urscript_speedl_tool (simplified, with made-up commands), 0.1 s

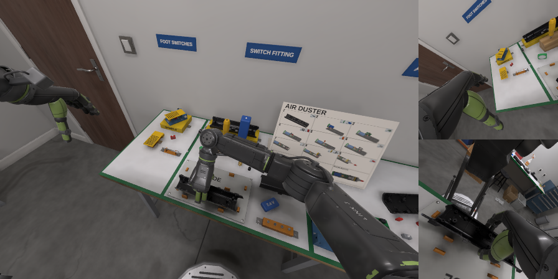R -13 570 286, 0 100 5, -35 5 -94, 51, tips 15 12 124, 24 79 125, 6 78 125, -10 42 56, -22 41 51. L -360 280 345, 0 100 0, -7 0 -100, 96, tips 15 12 123, 21 -106 124, 4 -106 125, -13 -107 122, -28 -104 102. Base. Camera 636, 0 70 71, 100 0 0

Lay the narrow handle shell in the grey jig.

right: speedl(in_tool([0.013, -0.007, 0.058, 0.00, 0.00, 0.00]), a=5)
right: rq_move(158)
right: set_thumb([0.000, 0.000, 0.000])
right: set_index([0.000, 0.000, 0.000])
right: set_middle([0.000, 0.000, 0.000])
right: set_ring([0.000, 0.000, 0.000])
right: set_little([0.000, 0.000, 0.000])
left: speedl(in_tool([0.000, 0.000, 0.000, 0.00, 0.00, 0.00]), a=5)
left: rq_move(0)
left: set_thumb([0.000, 0.000, 0.000])
left: set_index([0.000, 0.000, 0.000])
left: set_middle([0.000, 0.000, 0.000])
left: set_ring([0.000, 0.000, 0.000])
left: set_little([0.000, 0.000, 0.000])
set_base([0.000, 0.000, 0.00])
